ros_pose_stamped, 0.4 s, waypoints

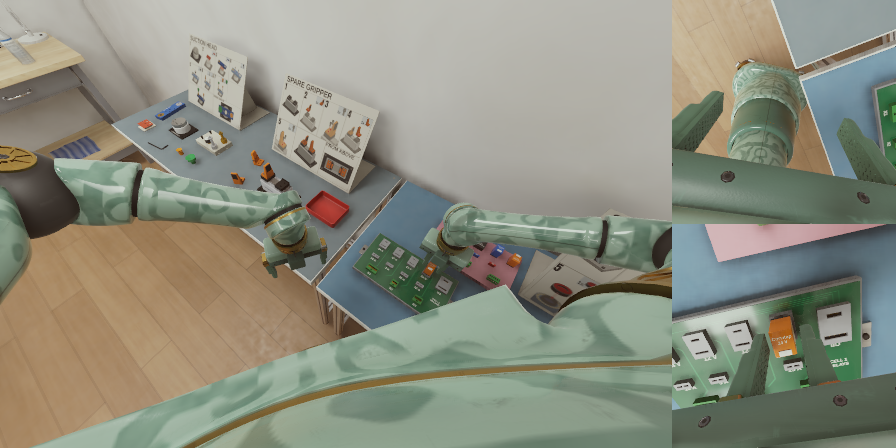R 278 -369 69, 0 0 -100, -82 -57 0, 31. L 348 -8 157, 0 0 -100, 0 -100 0, 110. Base. Camera 86 -21 700, 54 -17 -83, -30 -96 0
right_pose: {position: {x: 0.2781, y: -0.3694, z: 0.0691}, orientation: {x: 0.886, y: -0.463, z: 0.000, w: 0.002}}
right_gripper: {position: 0.0308}
left_pose: {position: {x: 0.3478, y: -0.0079, z: 0.1566}, orientation: {x: -1.000, y: -0.001, z: 0.001, w: 0.000}}
left_gripper: {position: 0.1100}
base: {forward: 0.0000, left: 0.0000, turn_left: 0.000}

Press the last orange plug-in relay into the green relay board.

right_pose: {position: {x: 0.2687, y: -0.4220, z: 0.1054}, orientation: {x: 0.883, y: -0.470, z: -0.006, w: 0.008}}
right_gripper: {position: 0.0348}
left_pose: {position: {x: 0.3476, y: -0.0080, z: 0.1566}, orientation: {x: -1.000, y: -0.001, z: 0.000, w: 0.000}}
